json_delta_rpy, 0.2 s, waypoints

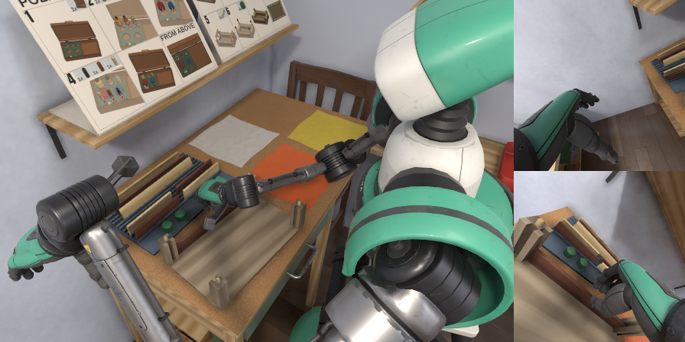R 481 -65 875, 12 -25 -96, 93 -30 19, 13, tips 15 33 124, 21 61 125, 4 61 125, -13 62 121, -28 63 109. L 522 322 1111, 0 0 -100, -100 0 0, 96, tips 15 12 123, 21 -106 124, 4 -106 125, -13 -107 122, -28 -104 102. Base. Camera 146 525 1585, 25 -72 -65, -94 -33 0

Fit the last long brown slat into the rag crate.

{"right": {"position": {"x": 16.1, "y": -5.6, "z": 11.1}, "rotation": {"roll": 1.0, "pitch": -0.1, "yaw": 0.5}, "thumb": {"thumb_x": 0.2, "thumb_y": 0.3, "thumb_z": 0.0}, "index": {"index_x": 0.0, "index_y": 0.1, "index_z": 0.0}, "middle": {"middle_x": 0.0, "middle_y": 0.1, "middle_z": 0.0}, "ring": {"ring_x": 0.0, "ring_y": -0.1, "ring_z": 0.0}, "little": {"little_x": 0.0, "little_y": 0.6, "little_z": 0.0}}, "left": {"position": {"x": 0.1, "y": 0.0, "z": 0.0}}, "base": {"forward": 0.2, "left": -0.1, "turn_left": 0.0}}
